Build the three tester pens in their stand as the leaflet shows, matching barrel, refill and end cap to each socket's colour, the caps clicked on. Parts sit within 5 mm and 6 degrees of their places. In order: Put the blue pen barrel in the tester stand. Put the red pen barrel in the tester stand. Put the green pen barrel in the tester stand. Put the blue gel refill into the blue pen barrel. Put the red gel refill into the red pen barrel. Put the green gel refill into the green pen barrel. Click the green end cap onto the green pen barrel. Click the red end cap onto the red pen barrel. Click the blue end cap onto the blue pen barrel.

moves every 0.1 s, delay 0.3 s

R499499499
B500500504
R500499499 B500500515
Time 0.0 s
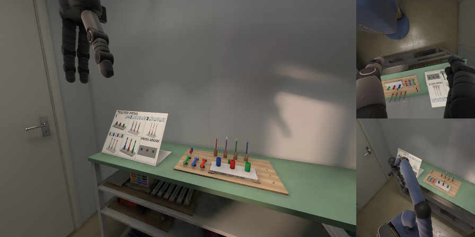C511 R448488325500600500422500562152t500408677i515590678m485590678e529438241 E538510

B500500530
B500500544
B500500555
B500500563
B500500570
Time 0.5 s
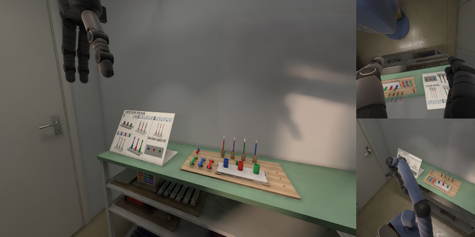C511 R448488325500600500421500562152t500408677i515590678m485590678e529438241 E538510

B500500573
B500500573
B500500568
B500500560
B500500549
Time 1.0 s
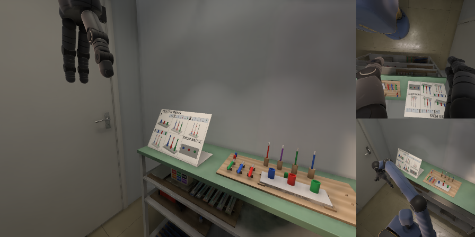C511 R448488325500600500421500562152t500408677i515590678m485590678e530438240 E538510

B500500537
B500500522
B500500508
hold
hold
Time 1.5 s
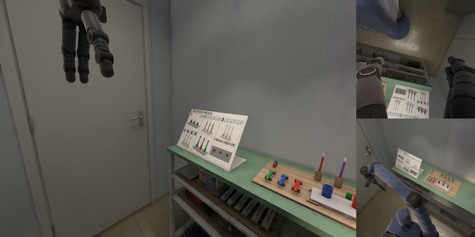C511 R448488325500600500421500562152t500408677i515590678m485590678e529438241 E538510

hold
hold
R499498499
R499495499e500496501
R500490499e500490500
R500486498e499486499
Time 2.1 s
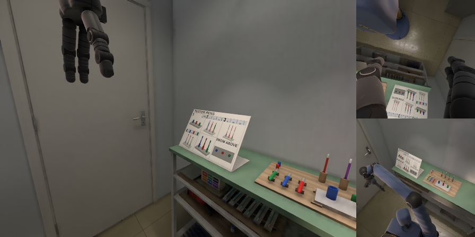C511 R448488325500600500421500562152t500408677i515590678m485590678e529438241 E538510

R499483498e500483500
R499479499e501481501
R500475499e503480503
R500473499e505480505
R499476499e502480502
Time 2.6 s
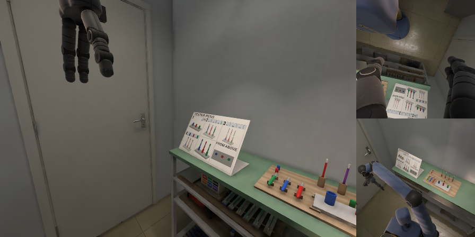C511 R448488325500600500421500562152t500408677i515590678m485590678e529439241 E538510

R499479499e500480500
R499480498e500480500
R499479498e500480501
R500478499e501479501
R500479499e500479500
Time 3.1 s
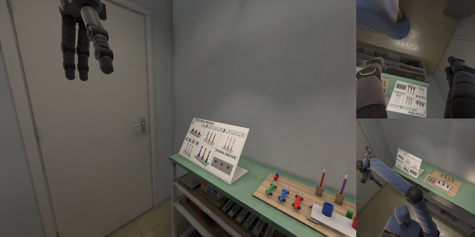C511 R448487325500600500421500562152t500408677i515590678m485590678e530439242 E538510

R499478499e500479500
R499477498e501479501
R499479498e500480501
R500480499e499480500
R500479499e500480501
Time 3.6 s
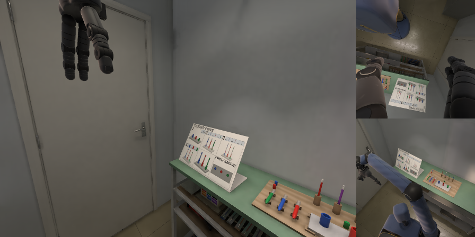C511 R448486325500600500421500562152t500408677i515590678m485590678e530439242 E538510

R499478499e500479500
R499478499e501479501
R499479498e500480500
R500478498e501480501
R500479498e500479500
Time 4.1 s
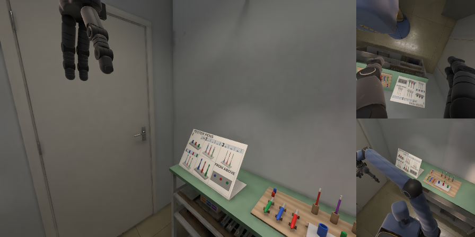C511 R448487325500600500421500562152t500408677i515590678m485590678e530439242 E538510

R499479499e499479500
R499479499e499480500
R499479499e500480501
R500479499e501480501
R500478499e501480501
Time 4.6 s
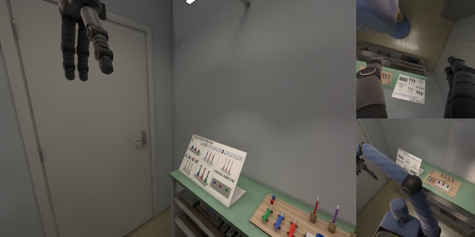C511 R448487325500600500421500562152t500408677i515590678m485590678e530439242 E538510

R499478498e501480501
R499478498e500480501
R499479498e500479500
R499480499e499479500
R500482499e498479498
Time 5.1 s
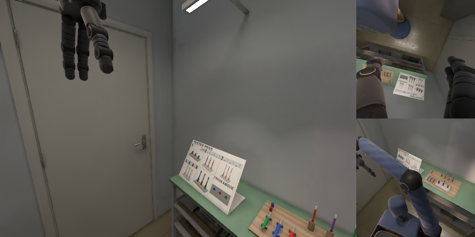C511 R448486325500600500421500562152t500408677i515590678m485590678e530439242 E538510

R500485499e496479496
R499489498e497485498
R499493498e499493500
hold
hold
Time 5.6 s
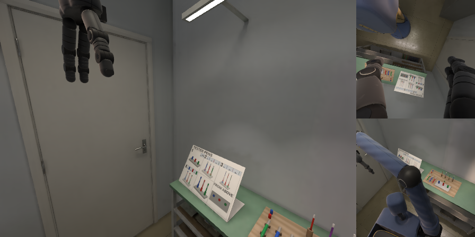C511 R448488325500600500421500562152t500408677i515590678m485590678e529439241 E538510

hold
hold
hold
E495502
E475510
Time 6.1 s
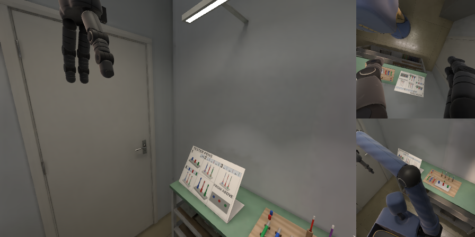C511 R448488325500600500421500562152t500408677i515590678m485590678e529438241 E538510

E444524
E410538
E384549
E370555
E373554
E391547
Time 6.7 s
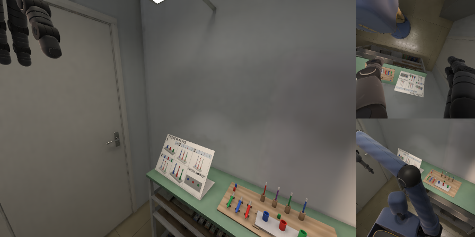C517 R424485308500600500408500540152t500408677i515590678m485590678e524435247 E523517

E422533
hold
hold
hold
hold
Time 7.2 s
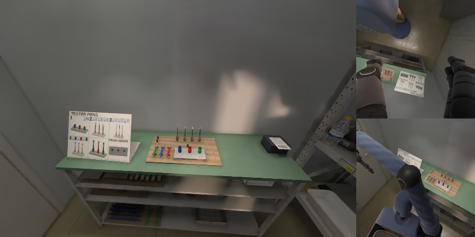C531 R389479252500600500402500482152t500408677i515590678m485590678e506429257 E490531

hold
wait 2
R504506508496511498500t500507500i500493500m500493500
R508515518492524496500t500512500i500488500m500488500
R512523530489534493500t500511500i500489500m500489500
R515528535487541491500t500509499i500490499m500490499
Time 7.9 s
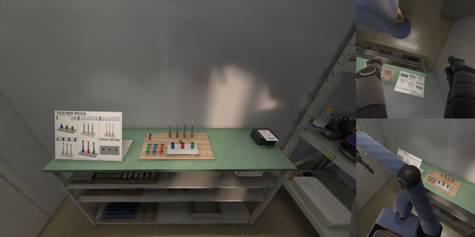C532 R388478248500600500402500478152t500408677i515590678m485590678e505428258 E487532

R517531538487545489500t500507499i500489499m500489499
R519532538488547488500t500506500i500489500m500489500
R519533538489547486500t500506500i500488500m500488500
R519533539490546484500t500507500i500487500m500487500
R518535541490547481500t500508500i500488500m500488500
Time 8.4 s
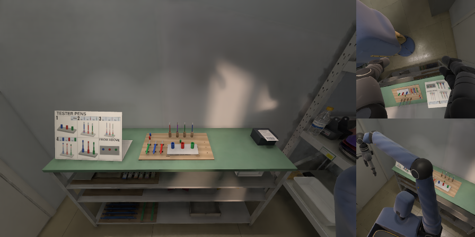C532 R395492264507597476411517541126t500424677i515573678m485573678e513430279 E487532

R518535541491546480500t500508500i500488500m500488500
R519536542492545479500t500509500i500488500m500488500
R520535541492544478500t500509500i500488500m500488500
R521536540492544476500t500510500i500488500m500488500
R521537541492544475500t500510500i500488500m500488500
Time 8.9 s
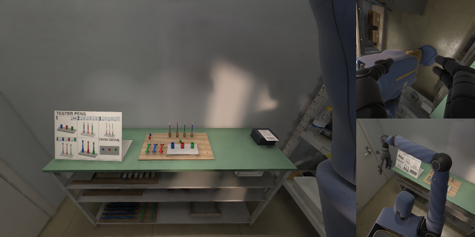C532 R405511286505587451485549586097t500435677i515554678m485554678e528437306 E487532

R520537541492543474500t500510500i500488500m500488500
R520537541492542473500t500511500i500488500m500488500
R520538541493542473500t500512500i500488500m500488500
R520539542493542473500t500512500i500488500m500488500
R521538541492542473500t500512500i500495500m500495500
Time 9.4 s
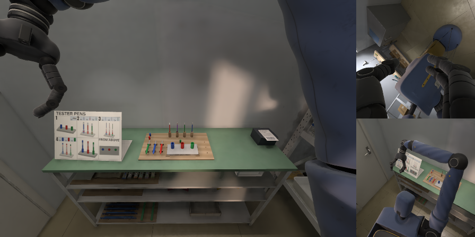C532 R416531309495576436572547551065t500449677i515536678m485536678e544452331 E487532

R522538542492542472500t500512500i500495500m500495500
R522539542492541472500t500512500
R521539541493541472500t500502499i500497499m500497499
R522540542493542472500t500509496i500491497m500491497
R522539541493541473500t500503500i500499500m500499500e522521512
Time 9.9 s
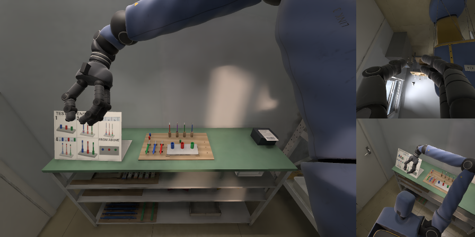C532 R427553332480571433596501472033t500468677i515523678m485523678e562469348 E487532

R522540541494541473500t500510498i500494499m500494499e518518509
R522541541494541473500t500516495i500490496m500490496e515517508
R522540539495540474500t500499501i500502501m500502501e512516508
R522541540496540475500t500495503i500507502m500507502e508515508
R520542539497540476500e503514508
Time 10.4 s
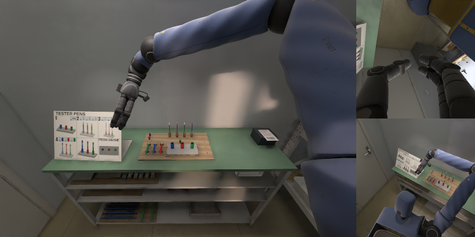C532 R440575356467575442537454419017t500478675i515517677m485517677e576483357 E487532

R519543538498539477500e498514508
R518544537500538477500e493514509
R517545535501537478500e488514510
R514542530502533481500e485513510
R511538525502528484500e483513509
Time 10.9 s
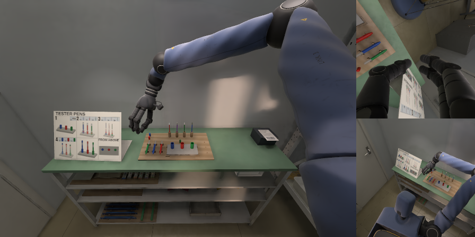C532 R452599379467585460452448429019t500479676i515520678m485520678e580492361 E487532

R507531519503521488500
R504523514503515491500
R502517510503512493500
R501515508503510494500
R501514507502509495500
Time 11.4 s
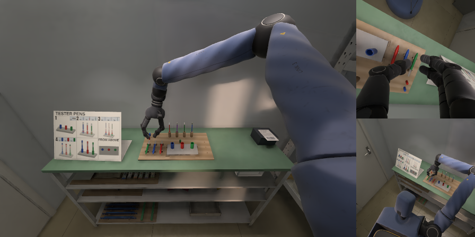C532 R460622395478595477409472471020t500478676i515520678m485520678e574499366 E487532

R501513507502509496500
R501512506502508496500e490506504
R501511506502507496500e489505503
R500510505502506496500e490506503
R500509503502506497500e493507503
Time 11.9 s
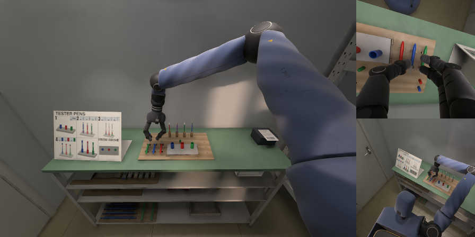C532 R462631401484597484402482489020t500478676i515520678m485520678e569504369 E487532

R499504501
R500501500
hold
hold
hold
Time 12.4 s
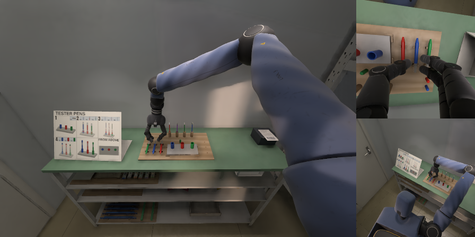C532 R463637404488599488401488500020t500478676i515520678m485520678e565505370 E487532

hold
R498498498
R497497497
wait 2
R499501499
R497508498
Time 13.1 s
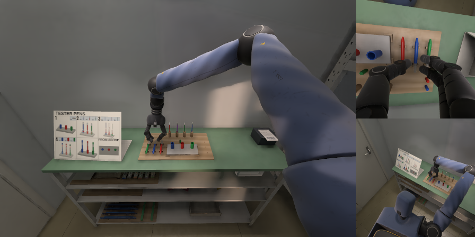C532 R463636404488599488401488500020t500478676i515520678m485520678e565505370 E487532

R495517497
R495521497
R497521498
R499519498e494513505
R499516499
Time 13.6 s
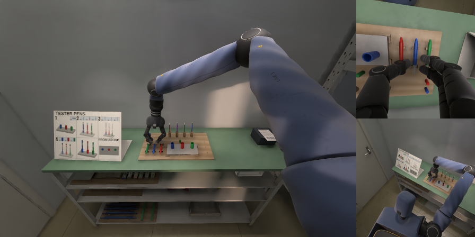C532 R461640403488598488401488500020t500478676i515520678m485520678e563508371 E487532

R499508499
R500502499
hold
hold
Rt500504500i500496500m500496500
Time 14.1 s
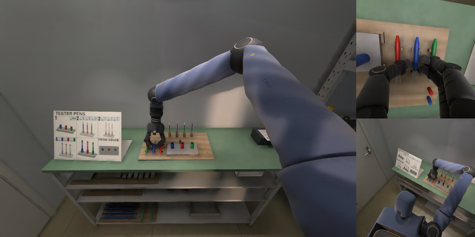C532 R461650403488599488401488500020t500478676i515520678m485520678e561514373 E487532

Rt500505500
Rt500505500i500496500m500496500
Rt500505500i500496500m500496500
Rt500505500i500496500m500496500
Rt500502500i500495500m500495500
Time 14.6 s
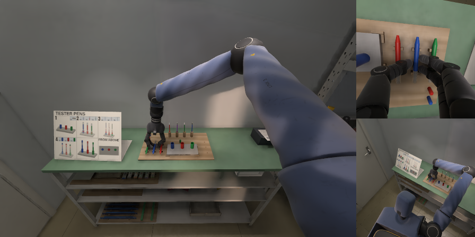C532 R461650403488599488401488500013t500482676i515517678m485517678e562514373 E487532

Rt500502499i500499499m500498499
Rt500506497i500496498m500495498
Rt500511495i500493497m500493497
Rt500512495i500492497m500492497
Rm500491496
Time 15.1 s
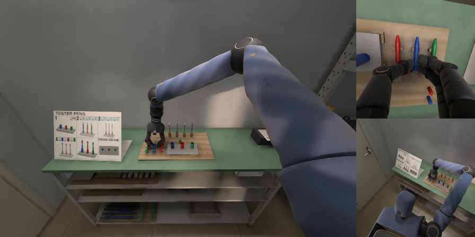C532 R461650403488599488401488500008t500485677i515515678m485515678e562514373 E487532

Ri500492497
hold
hold
R500485498
R501472498501499501500
R505468498504494506500e524484493
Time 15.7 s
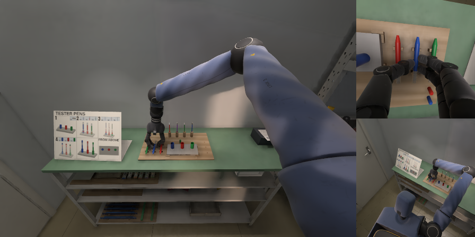C532 R461650403488599488401488500005t500487676i515514678m485515678e562514373 E487532

R510472497507488511500e543487491
R514478497510484515500e557496490
R514482497512483518500e564504488
R514486496513484518500
R514488496515484519500
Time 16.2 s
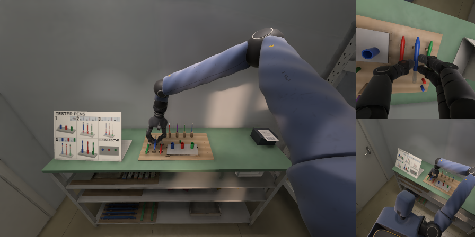C532 R464637403478597493404477486005t500487676i515514678m485514678e573507370 E487532

R514489496516486519500
R515491497518487518500
R515492496519489518500e563530479
R515493496520490518500e561535477
R515494496522491518500e558541476
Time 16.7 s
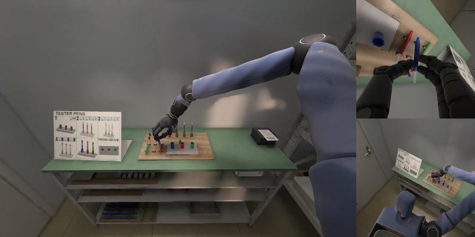C532 R471630402447585508424457451005t500487676i515514678m485514678e607512362 E487532

R515496496523493517500
R516496495523495516500
R516496495524496515500
R516495496525498515500e538547475
R517495496525500514500e529543478
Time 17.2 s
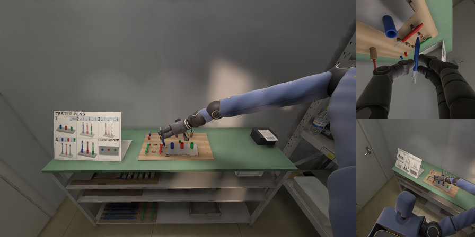C532 R478627401422558526447464423005t500487676i515514678m485514678e637529350 E487532

R518496496525502512500
R518497496523503510500
R517498496517503507500e516536484
R514500496511502505500
R508500497506501503500e509520489
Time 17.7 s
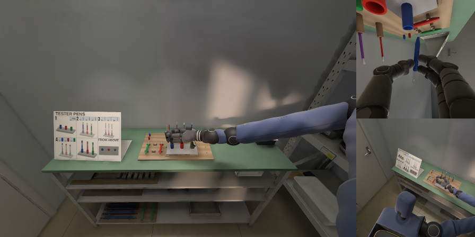C532 R487623400413523543454491412005t500487676i515514678m485514678e655551338 E487532

hold
R499500499
hold
hold
hold
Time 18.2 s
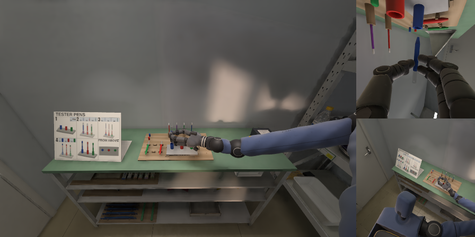C532 R492624399413512548452501412005t500487676i515514678m485514678e661563332 E487532

R500505500500500499500e503506497
R500510501501500497500e504513495
R500510500
R499508499
R499512499
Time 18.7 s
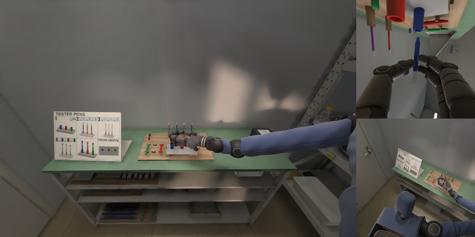C532 R492625399413513548452501412005t500487676i515514678m485514678e661563332 E487532

R499516499
R499516499
R499514498
R500510498
R500505499
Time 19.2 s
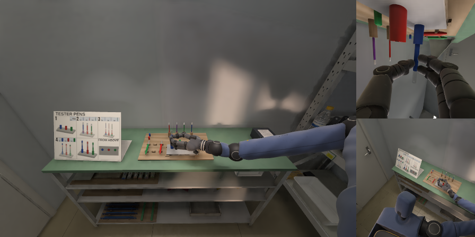C532 R492632400413514548452502412005t500487676i515514678m485514678e660569332 E487532

R499502499
hold
hold
hold
Rt500505498i500496498m500496498
